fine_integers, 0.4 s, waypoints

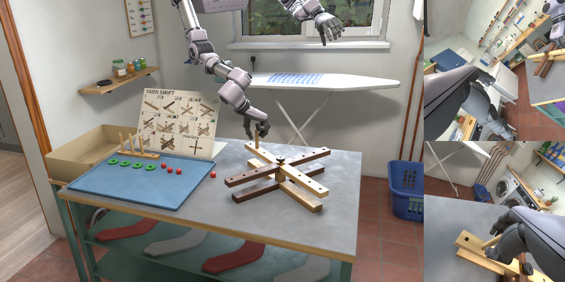R 535 -196 148, 2 2 -100, 17 99 2, 29, tips 15 25 124, 22 69 125, 5 69 125, -11 40 65, -27 38 59. L 419 318 436, 42 2 -91, -80 47 -36, 96, tips 15 12 123, 26 -105 124, 5 -106 125, -16 -106 122, -40 -102 103. Base. Camera 1524 -962 691, -79 45 -41, 52 85 -7
53453,-19607,14791,2643,31072,349,2906,1528,2491,12391,2242,6871,12523,500,6922,12528,-1135,4026,6463,-2704,3750,5860,41862,31751,43606,-14125,23500,-2863,9600,1502,1198,12309,2592,-10543,12444,500,-10619,12530,-1612,-10633,12168,-3972,-10202,10318,0,0,0

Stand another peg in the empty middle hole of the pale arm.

53059,-19934,20569,2513,31146,360,2913,1536,2463,12394,2255,6827,12538,500,6882,12565,-1156,4025,6514,-2711,3766,5940,41861,31751,43606,-14125,23500,-2863,9600,1500,1194,12310,2592,-10540,12445,500,-10616,12531,-1611,-10632,12168,-3972,-10201,10319,5,-1,0
